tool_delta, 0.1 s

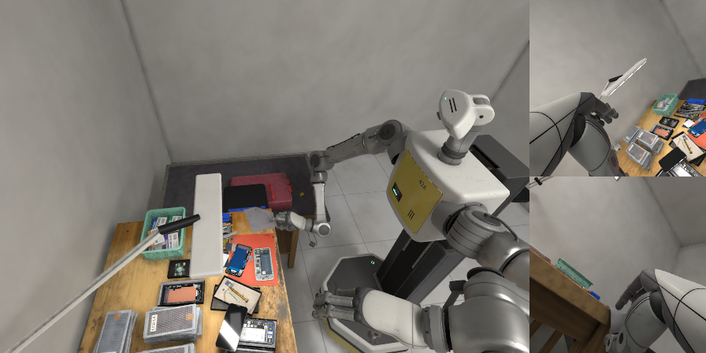R 54 1131 813, -84 51 19, -50 -86 11, 26, tips 14 22 134, 16 81 135, 6 47 80, -11 44 72. L 164 579 198, -35 93 14, 87 38 -33, 104, tips 9 10 133, 25 -112 135, 6 -113 135, -11 -113 131. Camera 1124, 0 70 71, 100 0 0

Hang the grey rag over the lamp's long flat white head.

R500508496499501501488t502509500i500491500m500500500r500500500 L500500500
